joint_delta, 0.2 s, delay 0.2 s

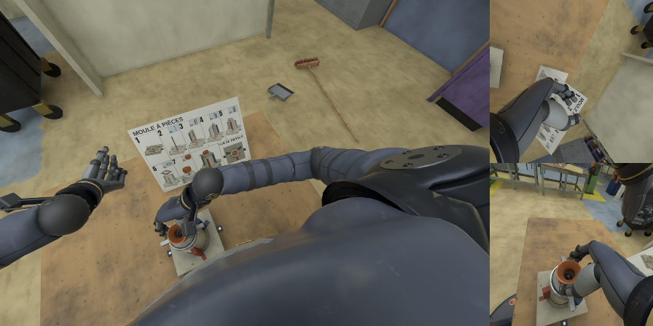R joints 30 21 -74 119 39 -61 31, 263 111 230, -34 21 -92, 52 86 1, 49, tips 16 12 125, 24 75 125, 6 76 125, -10 43 56, -22 42 51. L joints 74 62 -107 132 7 -59 -111, 514 195 346, 92 -38 -5, -5 -26 97, 24, tips 15 -27 125, 24 -66 126, 7 -66 125, -10 -40 66, -22 -39 60. Torso joints 909. Base. Head -26 62. Camera 108 -28 801, 42 -21 -88, -45 -90 0

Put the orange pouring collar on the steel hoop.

R493497494499473498506485t501516499i499492499m500492498r500500500l501500501 Lt500501500i500500500m500500500r500500499l500500500 E500499
